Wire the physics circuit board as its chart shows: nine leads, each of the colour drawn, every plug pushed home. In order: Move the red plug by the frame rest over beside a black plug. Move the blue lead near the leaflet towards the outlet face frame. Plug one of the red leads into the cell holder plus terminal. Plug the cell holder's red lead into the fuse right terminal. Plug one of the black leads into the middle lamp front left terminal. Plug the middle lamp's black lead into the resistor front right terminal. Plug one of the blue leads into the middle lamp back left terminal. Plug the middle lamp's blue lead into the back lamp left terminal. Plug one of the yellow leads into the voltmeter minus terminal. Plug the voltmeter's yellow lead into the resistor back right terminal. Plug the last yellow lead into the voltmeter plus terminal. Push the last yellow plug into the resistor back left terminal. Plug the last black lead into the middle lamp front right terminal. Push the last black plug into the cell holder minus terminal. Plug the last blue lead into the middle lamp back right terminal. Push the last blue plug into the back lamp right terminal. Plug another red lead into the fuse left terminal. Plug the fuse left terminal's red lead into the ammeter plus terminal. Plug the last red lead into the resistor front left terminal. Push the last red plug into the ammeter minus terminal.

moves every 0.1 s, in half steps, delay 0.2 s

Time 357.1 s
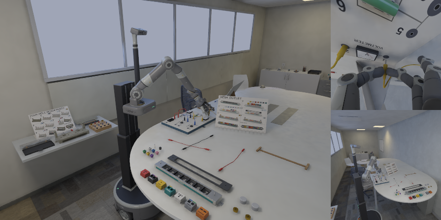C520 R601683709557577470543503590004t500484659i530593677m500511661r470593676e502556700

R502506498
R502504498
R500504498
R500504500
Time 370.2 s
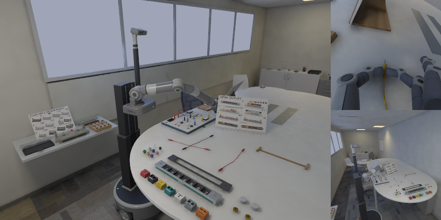C520 R646693742563564544570477432004t500483659i530599675m500510660r470599675e523601675

R477450512487482507500t500510493i500498500m500488493r500496502
R466452517477470510500t500509494i500497501m500489494r500497501
R466456517473462512500t500511493m500487493e497478514
R469466513471458513500t500512492m500484491e502494520
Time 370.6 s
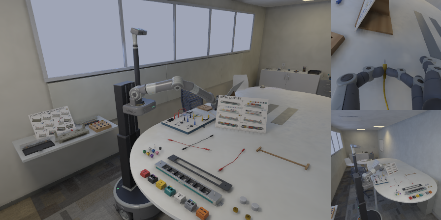C520 R643686744559567545575475438004t500483659i530597675m500510661r470596676e522595676

R473472510471456513500t500514491m500482489e507502535
R475474510469456513500t500515490m500479487e512506551
R473474510467458513500t500516489m500477485e511506561
R471474511465460511500t500517488m500476483
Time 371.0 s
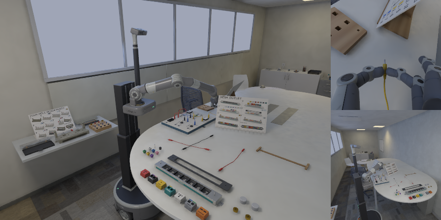C520 R635678746539581544591472470004t500484659i530595676m500511661r470594676e521592680

R467472511459466510500
R463470513455472508500
R459470510453476506500
R455472506451478506500
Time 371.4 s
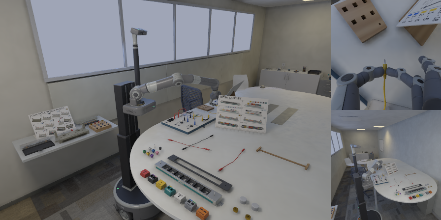C520 R629672748521593529597477505004t500484659i530595676m500511661r470594676e523591695

R452476502451478504500
R448480499453476504500
R446482493456472502500
R445486489458470500500
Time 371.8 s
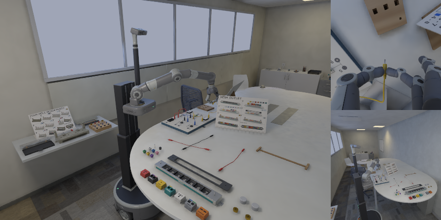C520 R619666749515599498595486529004t500484659i530595676m500511661r470594676e519584710

R441492483462466501500
R440496479466462499500
R442496473472460498500e457434486
R444496471480458496500
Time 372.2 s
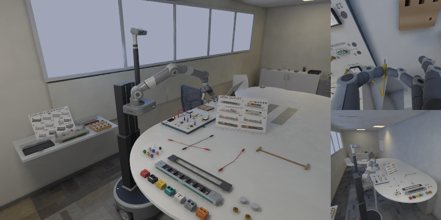C520 R607663746519594473585498553004t500484659i530595676m500511661r470594676e512572716

R447498463487456493500
R450498455491454489500
R456500454497454490500
R462506454499454490500
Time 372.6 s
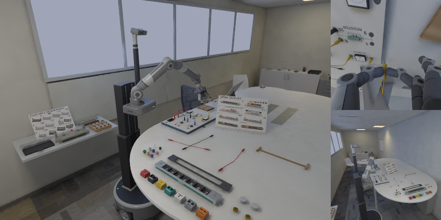C520 R595663739534588466563505578004t500484659i530595676m500511661r470594676e501556711

R470524459501454488500
R477542468505458486500
R485562483505472490500
R493572493505488492500e530522499
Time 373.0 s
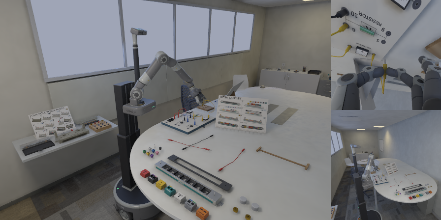C520 R587665730552583481531502595003t500484659i530595676m500511661r470594676e488544701

R500558500e532524501
R500536500
R498514500500500500500
Rt500514491i500498501m500481488r500499501
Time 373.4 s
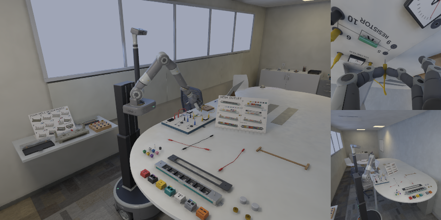C520 R585678728559580491518498598003t500484659i530595676m500511661r470594676e492546700

Rt500510493i500496502m500486492r500496502
Rt500509494i500497501m500489494r500498501
Ri500499500r500499500
Ri500501499r500502499
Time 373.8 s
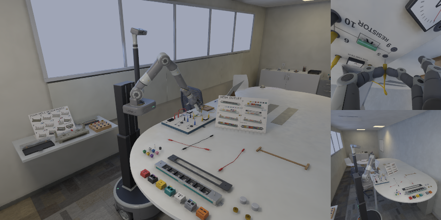C520 R585680728559580491518498598003t500484659i530594677m500511661r470593677e493547700

hold
hold
Ri500501500m500488492
R500502500
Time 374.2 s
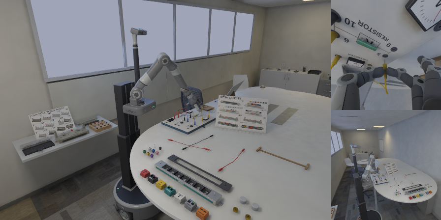C520 R585680728559580491518498598004t500484658i530593677m500511662r470593677e493547700

R502510500
R506520503
R506518503
R506510501
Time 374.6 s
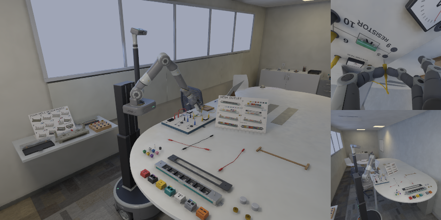C520 R585681728559580491518498598004t500485658i530594677m500512662r470594677e494548700

R502504498
R500504498
R500504498
R500506500
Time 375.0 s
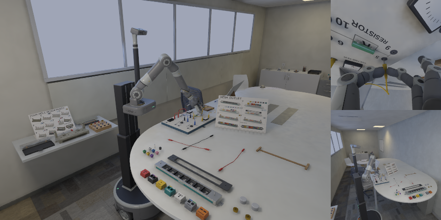C520 R587684728559580491518498598004t500485658i530594677m500512662r470594677e496550700

Rt500507496i500501500m500486491
hold
Rt500508495m500484489
Rt500510494m500481487
